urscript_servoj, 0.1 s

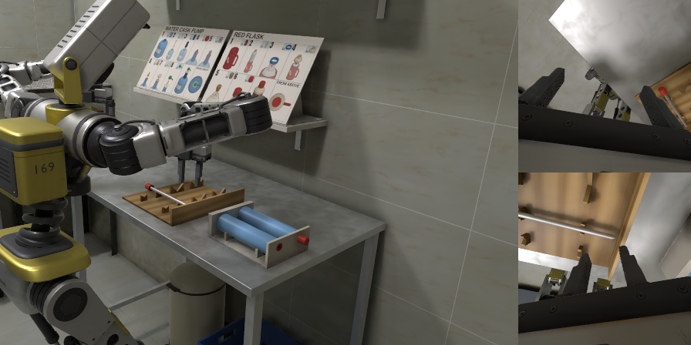R joints 108 32 -104 116 -76 78 57, 360 -79 114, -2 3 -100, 39 -92 -4, 42. L joints -10 101 31 119 -71 102 -112, 320 370 215, 0 0 -100, 55 -84 0, 110. Torso joints 380. Base. Camera -499 -1061 573, 73 61 -31, 65 -76 6
servoj([1.8823, 0.5609, -1.8131, 2.0248, -1.3340, 1.3625, 1.0015]) # right
rq_move(159) # right
servoj([-0.1781, 1.7566, 0.5388, 2.0716, -1.2348, 1.7854, -1.9565]) # left
rq_move(0) # left
set_torso([0.380])
set_base([0.000, 0.000, 0.0000])

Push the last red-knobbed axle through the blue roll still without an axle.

servoj([1.8541, 0.3191, -1.7728, 1.8953, -1.3586, 1.3940, 0.8100]) # right
servoj([-0.1772, 1.7539, 0.5388, 2.0713, -1.2349, 1.7866, -1.9572]) # left
